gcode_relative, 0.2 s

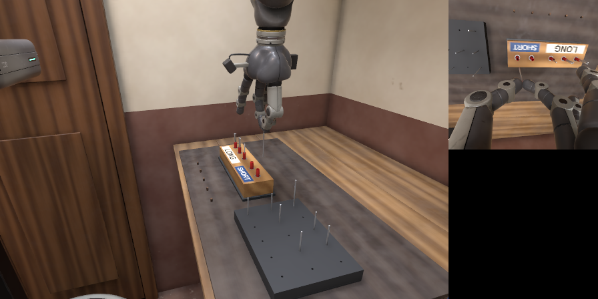R 653 -20 205, 0 12 -99, 3 99 12, 0, tips 0 -13 175, 30 97 175, 0 8 178, -30 98 175. Camera 399 -584 397, 24 89 -40, 96 -27 -3

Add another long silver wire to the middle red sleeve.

G91 G1 X-5.6 Y44.9 Z-9.2
